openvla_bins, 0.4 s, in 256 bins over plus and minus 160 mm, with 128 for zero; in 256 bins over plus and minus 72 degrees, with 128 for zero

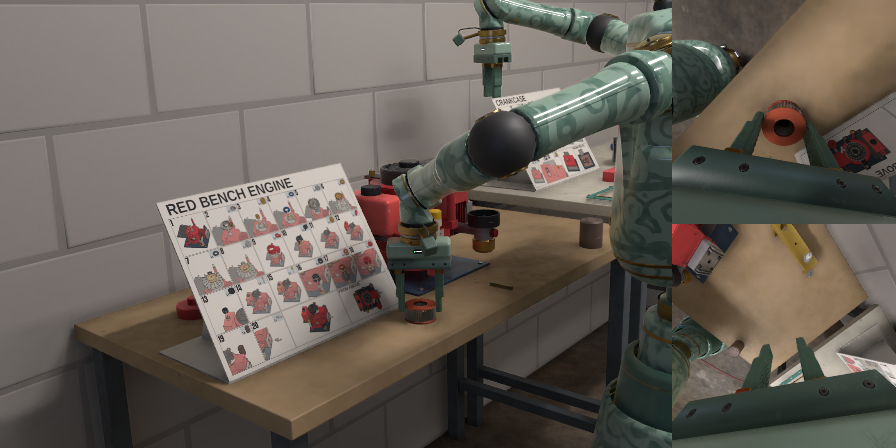R 390 -329 1890, 5 97 24, -29 -21 93, 34. L 152 145 1366, 5 97 25, -99 2 14, 55. Base. Camera 1263, -5 -97 -24

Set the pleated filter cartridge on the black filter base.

128 128 128 128 128 128 79 127 118 126 128 129 128 116 128 128 128
